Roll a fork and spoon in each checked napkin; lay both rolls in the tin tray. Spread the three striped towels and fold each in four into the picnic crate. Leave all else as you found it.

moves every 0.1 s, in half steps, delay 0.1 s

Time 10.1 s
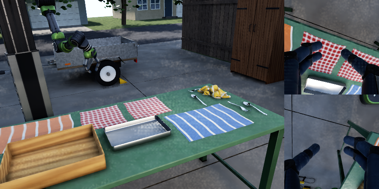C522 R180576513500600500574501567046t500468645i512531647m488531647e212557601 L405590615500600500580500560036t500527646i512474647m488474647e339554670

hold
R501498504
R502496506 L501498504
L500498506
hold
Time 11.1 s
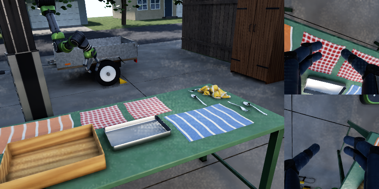C522 R180576513500600500574501567046t500468645i512531647m488531647e212557601 L405590616500600500580500560036t500527646i512474647m488474647e338554671

B504508499
B507512498
B510516498
B512521497
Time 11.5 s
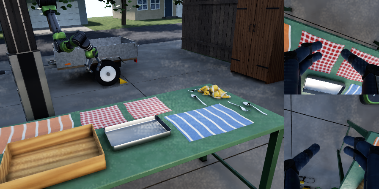C522 R183576514500600500574500567046t500468645i512531647m488531647e215557602 L409590616500600500580500560036t500527646i512474647m488474647e342554671

B514525496
B517528495
B519532495
B521536494
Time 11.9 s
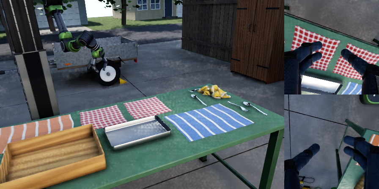C522 R194576516500600500575500566046t500468645i512531647m488531647e226557604 L421590615500600500581500559036t500527646i512474647m488474647e353554671

B523539494
B525542493
L503500503 B526545493
B528549492
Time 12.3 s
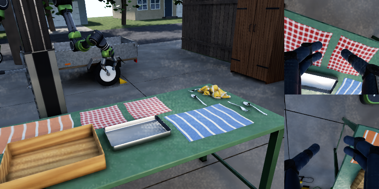C522 R209576520500600500576500565046t500468645i512531647m488531647e243557606 L438590614500600500582500558036t500527646i512474647m488474647e371554672

B530551492
B532554492
B533556491
B535559491
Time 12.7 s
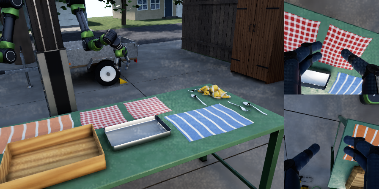C522 R230576524500600500578500563046t500468645i512531647m488531647e265557609 L461590613500600500583500556036t500527646i512474647m488474647e394554672

B536561490
B537563490
B538564490
B539565490
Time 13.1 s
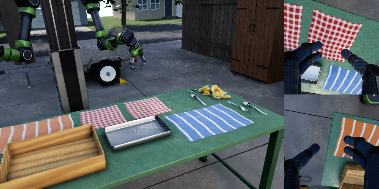C522 R255576528500600500579500561046t500468645i512531647m488531647e292557612 L489590610500600500585500553036t500527646i512474647m488474647e423554671

B539566489
B540567489
B540568489
B540568489
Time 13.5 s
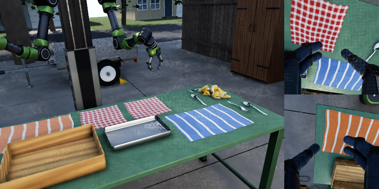C522 R282576531500600500581500558046t500468645i512531647m488531647e321557615 L518590607500600500586500551036t500527646i512474647m488474647e454554669

B540568489
B540568490
B540568490
B540567489
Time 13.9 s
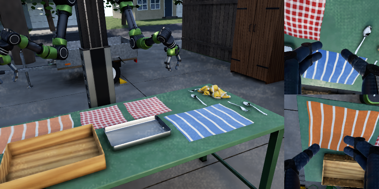C522 R310576534500600500583501556046t500468645i512531647m488531647e351557616 L548590602500600500588500548036t500527646i512474647m488474647e486554667

B539566489
B538565490
B537563490
B537562490
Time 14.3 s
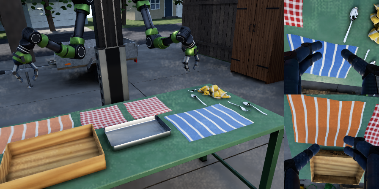C522 R337576536499600500585501553046t500468645i512531647m488531647e381557617 L577590597500600500589500545036t500527646i512474647m488474647e517554663

B535560491
B534558491
B533555491
B531553491
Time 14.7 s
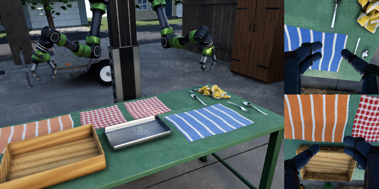C522 R361576537499600500586501551046t500468645i512531647m488531647e408557617 L603590591500600500590500543036t500527646i512474647m488474647e545554659

B529550492
B528547493
B526544493
B524541494
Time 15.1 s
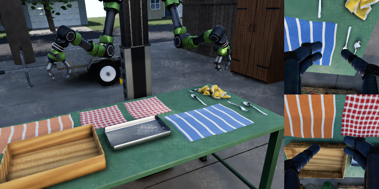C522 R382576537499600500587501549046t500468645i512531647m488531647e430557616 L624590586500600500591500541036t500527646i512474647m488474647e569554655

B522537494
B520533495
B517530495
B515527496
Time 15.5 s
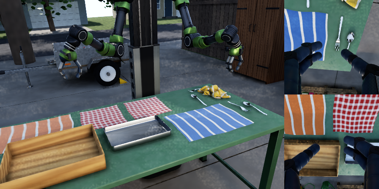C522 R397576537499600500588501547046t500468645i512531647m488531647e447557615 L640590582500600500592500539036t500527646i512474647m488474647e586554652

B513523496
B511518497
B508514498
B506510499
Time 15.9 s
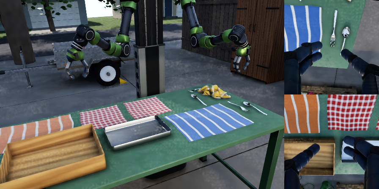C522 R405575537499600500589501546046t500468645i512531647m488531647e458557614 L649590579500600500592500538036t500527646i512474647m488474647e597554650

B504506499
hold
hold
hold
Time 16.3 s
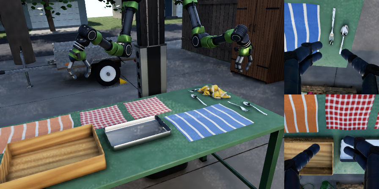C522 R407576537499600500589501546046t500468645i512531647m488531647e461557614 L652590578500600500592500538036t500527646i512474647m488474647e600554649

hold
hold
hold
hold
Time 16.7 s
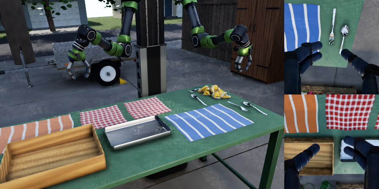C522 R407576537500600500589500546046t500468645i512531647m488531647e461557614 L651590578500600500592500538036t500527646i512474647m488474647e600554649

R501506504e499508498 L501508504e501506497
R499518504e499520498 L499520504e501520497
R499534504e499536498 L499536504e501536497
R501548502e500548500 L501548502e501546497
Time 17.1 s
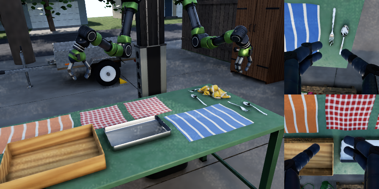C522 R407578537500600500589500546046t500468645i512531647m488531647e461558614 L651592578500600500592500538036t500527646i512474647m488474647e600555649

R501562502e503554501 L501562502e499552498
R503564501e503556501 L501564502e500554500
R501560504e503556501 L501560502e500554500
R501554504e500554500 L501554502e501554497
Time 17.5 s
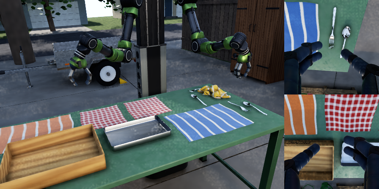C522 R407588537500600500589501546046t500468645i512531647m488531647e461566614 L651602578500600500592500538036t500527646i512474647m488474647e600563649

R501552504e499554498 L501552504e501554497
R501552504e499554498 L501554504e501554497
R501552502e499554498 L501554504e501554497
R501552502e499554498 L501554502e501554497
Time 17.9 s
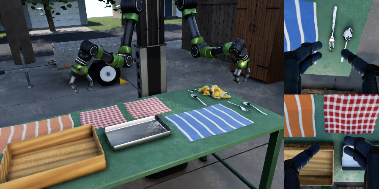C522 R407597537500600500589500546046t500468645i512531647m488531647e461575614 L651611578500600500592500538036t500527646i512474647m488474647e600572649

R501552502e499554498 L501554502e501554497
R501554504e499554498 L501554502e501554497
R501552504e499554498 L501554502e501554497
R501554504e499554498 L501554502e501554497
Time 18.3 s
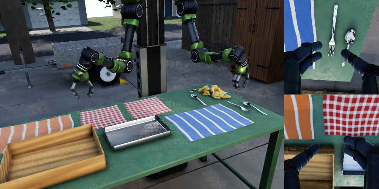C522 R407606537500600500589500546046t500468645i512531647m488531647e461584614 L651620578500600500592500538036t500527646i512474647m488474647e600581649

R501552502e499554498 L501554502e501554497
R501548502e499554496 L501550502e501554497
R501540502e498552494 L501542504e502554495
R501526502e498540494 L501528504e502540495
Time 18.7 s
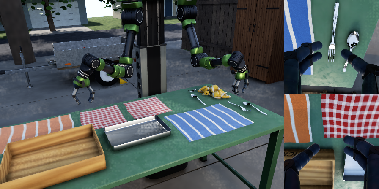C522 R407615537500600500589500546046t500468645i512531647m488531647e461593614 L651629578500600500592500538036t500527646i512474647m488474647e600590649

hold
hold
hold
L500526506t500499500i500501500m500501500
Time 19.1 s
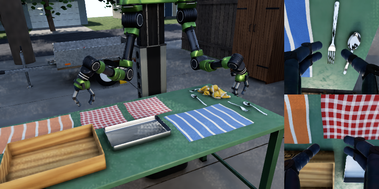C522 R407617537499600500589501546046t500468645i512531647m488531647e461599613 L651632578500600500592500538036t500527646i512474647m488474647e600596649

L500550511
L500572513t500496499i500504499m500504499
L501576515t500497500i500503500m500503500
L500570513t500495499i500505499m500505499
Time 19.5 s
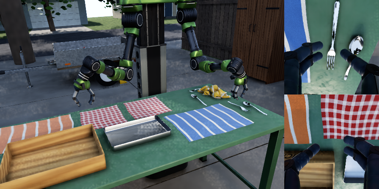C522 R407617537500600500589500546046t500468645i512531647m488531647e461598613 L651639580500600500592500538031t500525645i512476647m488476647e600596650

L501560508t500499500i500502500m500502500
L499550504t500496499i500504499m500504499
L501542502t500501500i500501500m500501500
L501534502t500498499i500502499m500502499
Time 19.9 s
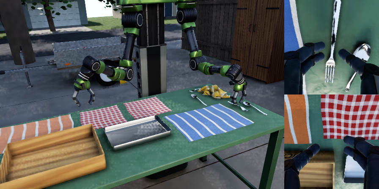C522 R407617537500600500589501546046t500468645i512531647m488531647e461598613 L651650581500600500592500538024t500521645i512480646m488480646e599598652

L501524502t500501501i500499500m500499500
L501514504
hold
hold
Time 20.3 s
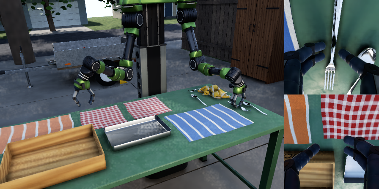C522 R407617537500600500589501546046t500468645i512531647m488531647e461598613 L651654581500600500592500538025t500522645i512480646m488480646e599598652

hold
Lt500496500i500503500m500503500
Lt500495500i500504501m500504501
Lt500495500
Lt500495500i500504500m500504500
